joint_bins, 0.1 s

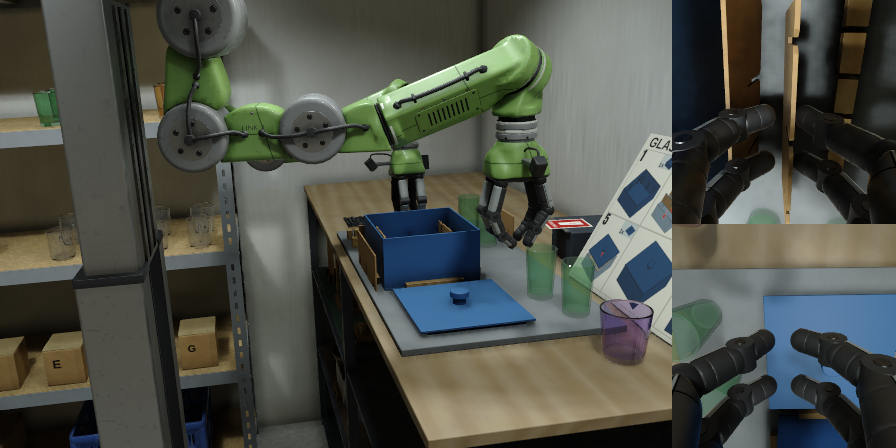R joints 8 -9 88 32 125 141 -65, 524 -263 153, 0 0 -100, -100 -3 0, 10, tips 18 -13 147, 18 13 146, -18 12 146, -18 -13 147. L joints 0 -23 69 65 134 143 38, 461 156 80, 0 -16 -99, -1 99 -16, 12, tips 18 14 146, 18 -14 146, -18 -14 146, -18 14 147. Torso joints 813. Base. Camera 134 -1187 452, 12 96 -26, 99 -14 -5

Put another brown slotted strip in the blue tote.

128 128 128 128 128 128 128 19 128 128 128 128 128 128 128 128 128 128 128 128 128 128 128 128 128 128 128 24 128 128 128 128 128 128 128 128 128 128 128 128 128 128 128 128
